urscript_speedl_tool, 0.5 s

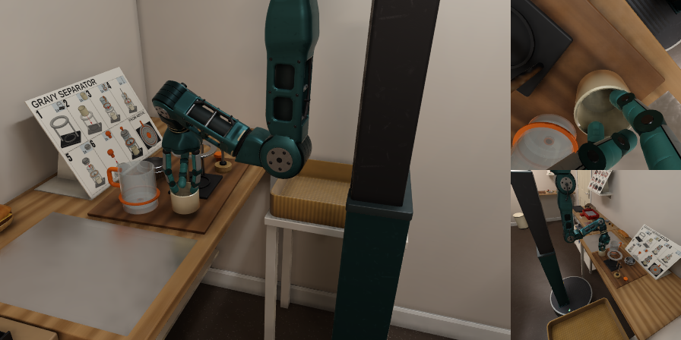R -172 494 940, -1 100 0, -5 0 -100, 41, tips 0 35 135, 22 13 162, -22 13 162. Base. Camera 589, 0 44 90, 100 -1 0

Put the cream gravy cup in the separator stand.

speedl(in_tool([-0.001, 0.001, -0.088, 0.00, 0.00, 0.00]), a=5)
rq_move(159)
set_thumb([0.000, 0.000, 0.000])
set_index([0.000, 0.000, 0.000])
set_middle([0.000, 0.000, 0.000])
set_base([0.000, 0.000, 0.000])
